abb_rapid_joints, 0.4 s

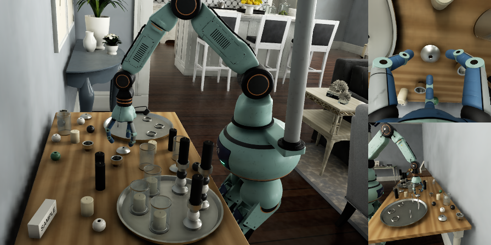R joints 12 35 108 3 29 -78, 449 -97 60, 0 0 -100, 44 90 0, 74, tips 0 -45 147, 39 23 147, -39 23 147. Torso joints 280. Base. Camera 521 1090 650, -24 -89 -39, -97 22 9
MoveAbsJ [11.5,35.4,108.0,3.1,29.3,-78.2], vmax, fine, tool0;
g_MoveTo 73.8;
Set_thumb [0.0,-44.9,147.1];
Set_index [38.8,22.6,147.0];
Set_middle [-38.9,22.5,147.0];
Set_torso [279.9];
Set_base [0.0,0.0,0.0];

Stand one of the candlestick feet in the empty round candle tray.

MoveAbsJ [11.5,36.2,107.7,3.1,28.9,-77.9], vmax, fine, tool0;
g_MoveTo 74.4;
Set_thumb [0.0,-45.0,147.2];
Set_index [39.4,23.0,147.0];
Set_middle [-39.4,23.0,147.0];
Set_base [-0.3,0.0,0.0];
